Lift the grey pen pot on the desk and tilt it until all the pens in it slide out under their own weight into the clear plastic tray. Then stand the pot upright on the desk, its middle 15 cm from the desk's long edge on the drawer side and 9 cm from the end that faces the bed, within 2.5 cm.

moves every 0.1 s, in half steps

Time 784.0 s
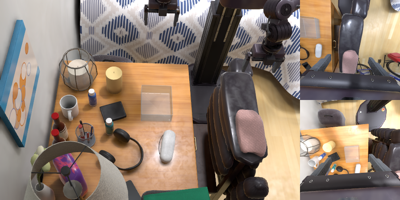C556 R529758522500600500600500501110e517675596 L625759468500600500600500501110e682681516

R501498503 L503498503
R483508481491502501500
R453522448478506503500
R433530426471508505500
R426530421469508504500
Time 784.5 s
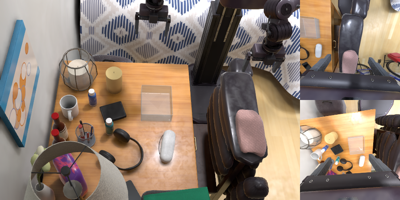C556 R518763509498599484600502497110e513680595 L625759468500600500600500501110e682681516

R427530422469508504500 L501500503
R429528423466508505500
R430528421466508507500e478532484
R427526422468508506500
R427526422468508506500
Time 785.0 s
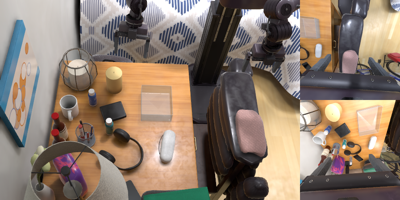C556 R497771487492590457599504489110e507689591 L625759468500600500600500501110e683681516

R426528421466508505500
R426528421466508505500
R427526422466508505500
R429524423466508505500
R429524425466508505500
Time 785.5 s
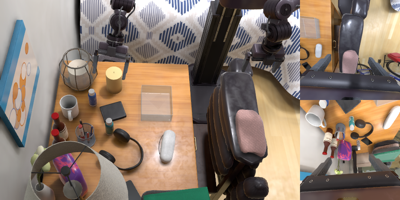C556 R476779465484572433598503480110e500703584 L625759468500600500600500501110e683681516

R429524425466508505500
R427524424468508506500
R427524424468508506500
R429524425466508505500
R449516446475506504500
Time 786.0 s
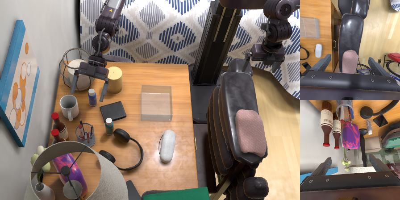C556 R457786446477551417596501473110e497725572 L625759468500600500600500501110e683681516

R479504480
hold
R506494506497500501500
hold
hold
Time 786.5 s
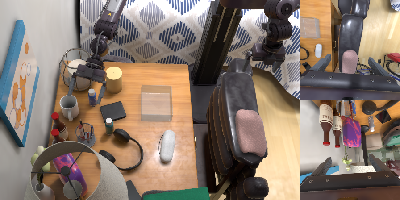C556 R455787443475547415596500472110e498729570 L625759468500600500600500501110e683681516

R500498500
hold
R503498503 L503500503
R505504504e502516494 L505506504e492510497
R505516504e502530494 L503518503e492524497
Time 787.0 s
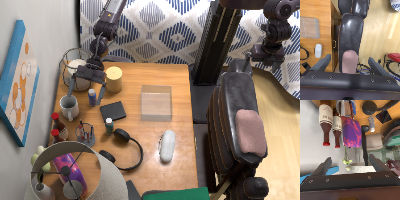C556 R454788443475547415596500472110e498729570 L625760468500600500600500501110e683682516

R503530503e502542494 L503532503e492536499
R501542503e502550494 L501544503e492544497
R501546503e503554492 L501550503e493548495
R502544505e502550494 L503544503e492544497
R503536503e502548494 L503538503e492542499
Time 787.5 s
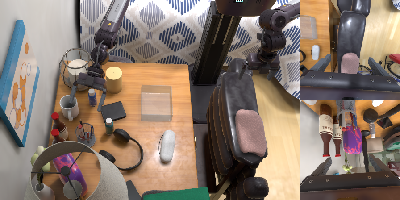C556 R454801443475547415596500472110e498741569 L625773467500600500600500501110e683693516

R503532503e502546494 L503536503e492542499
R502534505e502548494 L503538503e492542499
R501536504e502548494 L503538503e492542499
R501538503e502548494 L501538503e492542499
R502536501e502548494 L501538503e492542497
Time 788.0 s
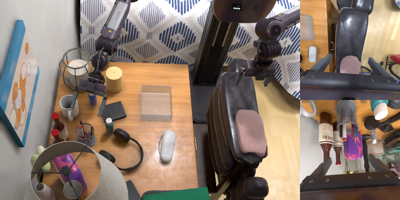C556 R454811443475547415596500472110e498752569 L625783468500600500600500501110e683704516

R503534503e502544494 L503536503e492540497
R502530505e501542496 L503534503e492538499
R502530505e501544496 L503534503e492538499
R503532503e502544494 L503532503e492538499
R501522503e501540496 L501524503e490534503
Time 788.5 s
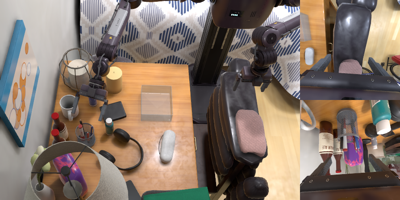C556 R455822443475547415596500472110e498762569 L625794468500600500600500501110e683714516

R501508503e501526498 L501510503e490520505
hold
hold
hold
hold
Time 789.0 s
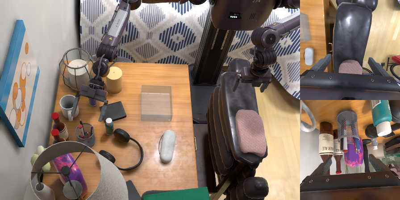C556 R454822443475547415596500472110e498764570 L625794468500600500600500501110e683716516

R498532489500500500486
R494564475
R494572468
R491564470500502500500
R495550477
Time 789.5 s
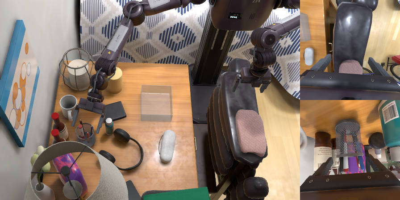C556 R452839435475547415596500472096e502778560 L625794467500600500600500501110e682716516

R499536485
R499522491
R501514496500500500460
R503506499500500500460
R502500501500500500460
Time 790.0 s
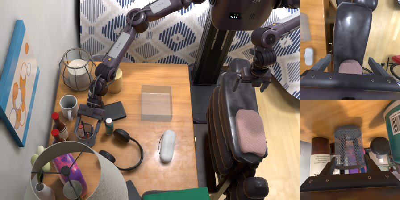C556 R451844432475547415596500472078e506784553 L625794468500600500600500501110e683716516

R501500503500500500490
R501500503500500500490
R503500503500500500490
hold
hold
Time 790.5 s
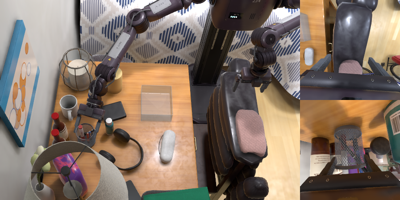C556 R451844432475547415596500472078e506784553 L625794468500600500600500501110e682716516

hold
hold
hold
R503464503
R503428503
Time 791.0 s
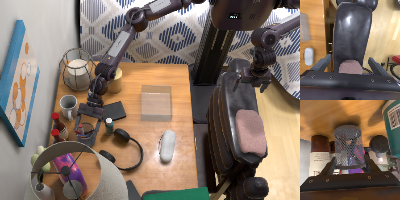C556 R451839432475547415596500472078e505782554 L625795467500600500600500501110e682716516

R499402504
R504396506
R508400507499498504500
R514410507498494506500
R526430509499488510500
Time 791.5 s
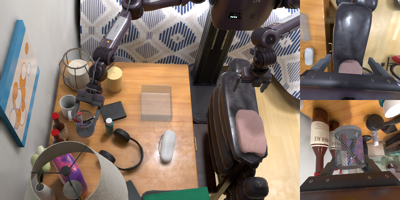C556 R453814433477546414597503475078e500771562 L625794468500600500600500501110e683716516

R538448513497482516500
R547466518497478520500
R554478521497474522500
R558486522496472524500
R558490522496472524500
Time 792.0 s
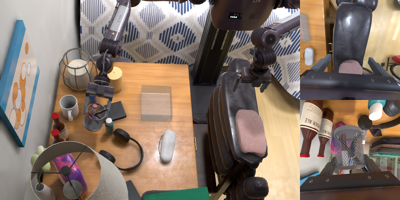C556 R467808438488540409597523497078e497760571 L625794468500600500600500501110e683716516

R556492521498472525500
R556494521498472525500
R554496521496472524500
R554498521496470524500
R552502520498472525500
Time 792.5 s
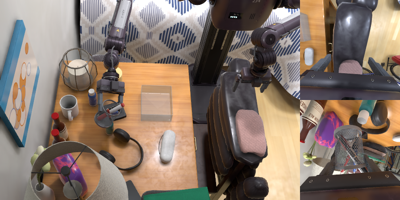C556 R482808443504537407587545522078e497752576 L625794468500600500600500501110e683716516

R552502520498472525500
R552504522498472525500
R550506521496472524500
R548508519496472524500e499506502
R547510518498472525500
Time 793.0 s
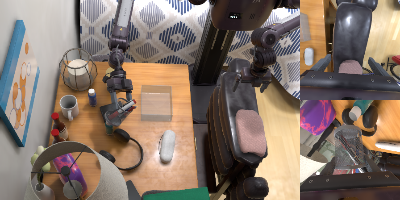C556 R495810447520538410565564541078e498749578 L625794468500600500600500501110e682716516

R547508518498472525500
R546512520496472524500
R544512519497472522500
R542514521498472523500
R540514518498472525500
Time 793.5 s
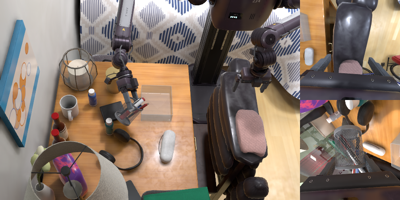C556 R507814452534543416535577554078e498748578 L625794468500600500600500501110e682716516

R540518518496472524500
R538518517496472524500
R536518519498472525500
R534516518498472525500
R531516515497474522500
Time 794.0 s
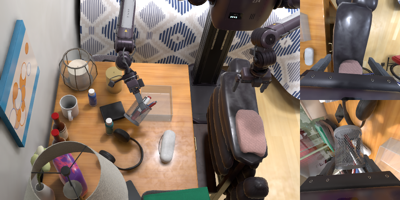C556 R517820456545550426501582557078e498748577 L625794468500600500600500501110e682716516

R519508511497484514500
hold
R501496503
hold
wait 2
R503496503
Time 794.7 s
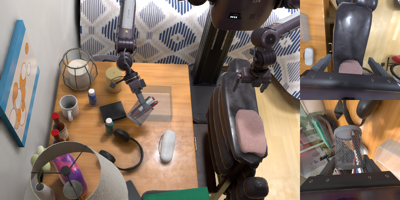C556 R518821457546552428496583556078e498749576 L625794468500600500600500501110e682716516

R502494505
R502494505
hold
hold
hold
R510506508498488512500
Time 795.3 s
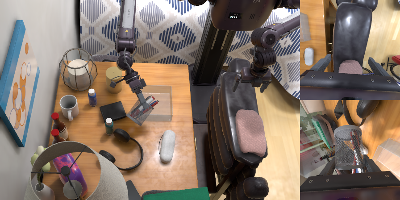C556 R518821457546552428496583556078e498748576 L625794468500600500600500501110e682716516

R519516511497476522500
R523520514498472525500
R523520514498472525500
R523520514496472524500
R523520514496472524500
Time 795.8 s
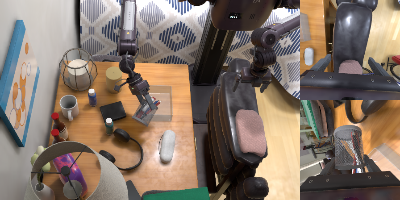C556 R524827460550561439464579549078e497752574 L625794468500600500600500501110e682716516

R520518515496474524500
R520516515496474524500
R518512515490478522500
R514508513485484520500
R509502511477490517500
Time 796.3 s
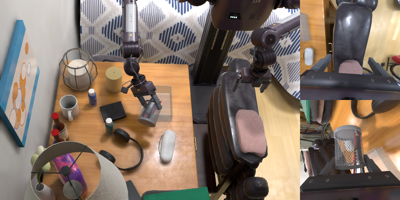C556 R528832462549568445440572535078e497754573 L625794467500600500600500501110e682716516

R507496511471494515500
R506492513468498512500
R506492513467500510500
R504492512468500508500
R503492510470500507500
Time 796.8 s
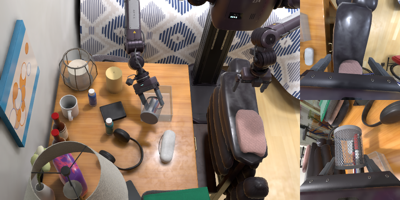C556 R529831465543556430429570513078e498745576 L625794468500600500600500501110e682716516

R503494510474500508500
R503494510474500508500
R505494510474500508500
R505496510477500507500
R505496510477500507500
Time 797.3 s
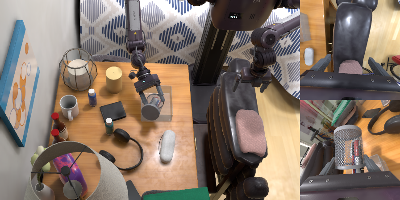C556 R530830467539539417424565494078e498746576 L625794468500600500600500501110e682716516

R506496508477500507500
R504496506484500503500
hold
R501498503
hold
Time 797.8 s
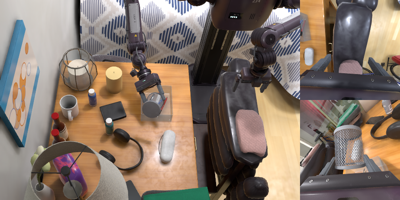C556 R530830468538530413422562487078e498749576 L625794468500600500600500501110e682716516

hold
R501496503499500502500
hold
hold
R505476516512504489500
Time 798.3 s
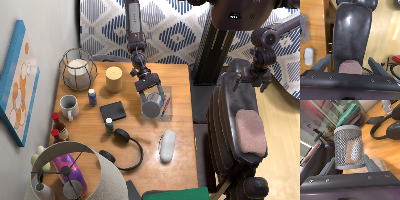C556 R530830468538531413422561487078e498748576 L625794468500600500600500501110e682716516

R508456532524508479500
R510450539527508478500
R509454541527508476500
R506458538527508476500
R506462538526508475500
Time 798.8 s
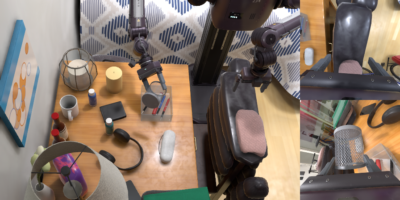C556 R532818478540543419437577511078e504728581 L625794468500600500600500501110e682716516

R508466539526510475500
R509468541527510478500
R509472541527508478500
R508478539527508476500
R508482539527508476500
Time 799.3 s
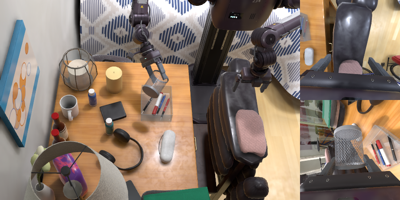C556 R533811487544553427457583534078e512714588 L625794468500600500600500501110e682716516

R508486539527508476500
R510488539526508475500
R512492540525508477500
R510498539527508478500
R509502541527508476500
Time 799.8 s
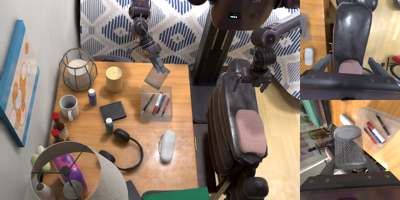C556 R536809499552560439482577561078e517709592 L625794468500600500600500501110e682716516

R509506541527508476500
R510510539527508476500
R508512539525508477500
R510516539525508477500
R510520539527508476500
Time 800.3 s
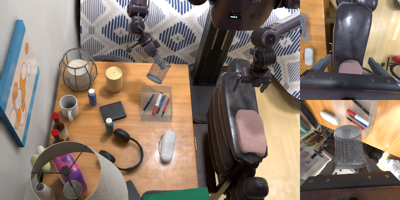C556 R538812509562560450505561579078e517710594 L625794468500600500600500501110e682716516

R509524541527508476500
R509528541527508476500
R512532540527508476500
R510538539527508478500
R510540539527508478500
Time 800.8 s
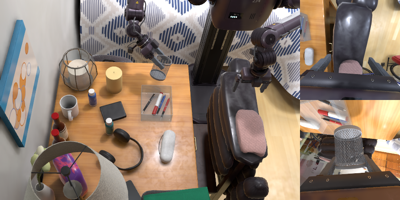C556 R540821520572556460524534591078e512716592 L625794468500600500600500501110e682716516

R510544539527510476500
R510548537527510478500
R507550534524506481500
R507550530520506484500
R505546521515504488500
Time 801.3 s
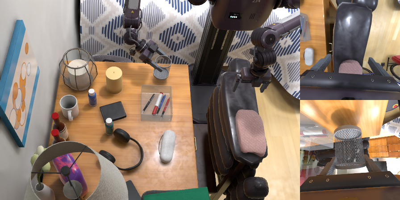C556 R542834529580549466534508594078e504727587 L625794468500600500600500501110e682716516

R504542514509502493500
R504534508
R503526503
R501514503
R501502503500500500500
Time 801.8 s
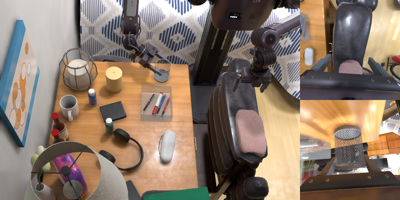C556 R542844531582547468536500593078e501735585 L625794468500600500600500501110e682716516

hold
hold
R501500503500500500532
hold
hold
hold
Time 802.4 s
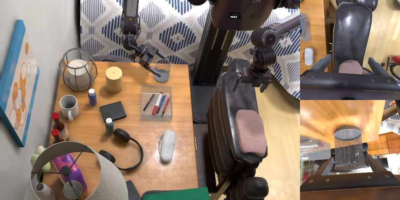C556 R542844531582547468536500593105e501735584 L625794468500600500600500501110e682716516

hold
hold
R499492502
R482468509
R465440515
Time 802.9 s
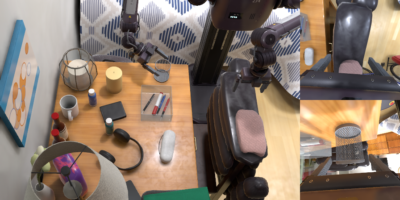C556 R539839532582547468536500593110e502733586 L625794467500600500600500501110e682716516

R457422521
R454414522
R450410521
R453416520
R472446514
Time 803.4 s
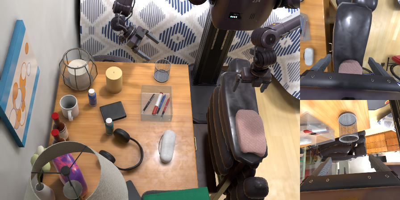C556 R526817537582548468536500593110e512717595 L625794468500600500600500501110e682716516

hold
hold
hold
hold
hold
hold
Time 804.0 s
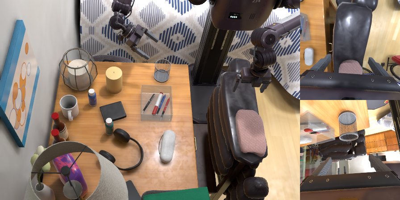C556 R526816537582547468536500593110e512717596 L625794468500600500600500501110e682716516

hold
hold
hold
hold
hold
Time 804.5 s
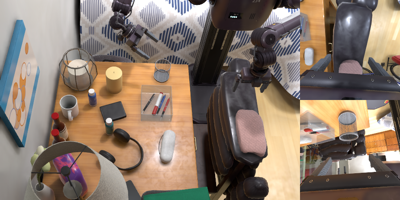C556 R526816537582547468536500593110e512717596 L625794468500600500600500501110e682716516

hold
